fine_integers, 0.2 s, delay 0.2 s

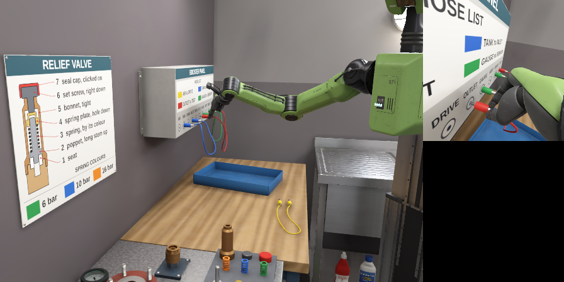R 447 -667 351, 30 -42 -86, -47 -85 25, 0, tips 14 36 124, 17 54 126, 7 45 63, -10 43 56. Base. Camera 1007 879 599, -34 -92 -22, -94 34 1
44659,-66714,35057,26587,-5937,5608,0,1415,3616,12430,1673,5433,12582,690,4497,6291,-1008,4311,5588,0,0,0

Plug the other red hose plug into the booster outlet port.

44894,-66762,35160,26557,-3533,4805,0,1648,4514,12171,1817,4419,12300,690,4396,6589,-1008,4211,5888,12,0,3
